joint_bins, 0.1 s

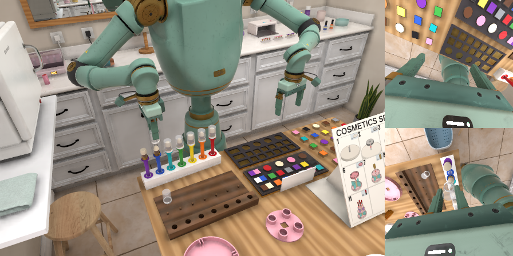R joints -17 54 7 132 100 -128 -4, 260 -373 217, 0 0 -100, -98 18 0, 28. L joints 52 39 -75 108 92 -107 100, 376 162 171, -1 0 -100, 0 -100 0, 110. Torso joints 483. Base. Camera 951 -650 713, -71 44 -55, 56 83 -6

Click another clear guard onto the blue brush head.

126 126 129 128 125 129 126 0 128 128 128 128 128 128 128 255 128 128 128 128
